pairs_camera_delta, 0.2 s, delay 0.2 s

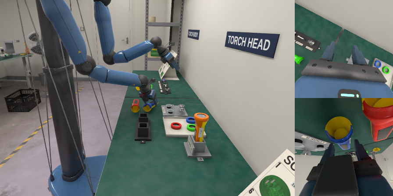R 23 27 1237, 24 55 80, -91 -16 38, 65. L 192 -213 1283, 62 63 47, 32 35 -88, 53. Base. Camera 511, 2 -93 -36

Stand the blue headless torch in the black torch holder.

R: position x=+6 y=+14 z=+22 rotation rx=+0.1 ry=-0.2 rz=+0.4 | L: position x=+0 y=+0 z=+0 | base forward=+0 left=+0 turn_left=+0.0
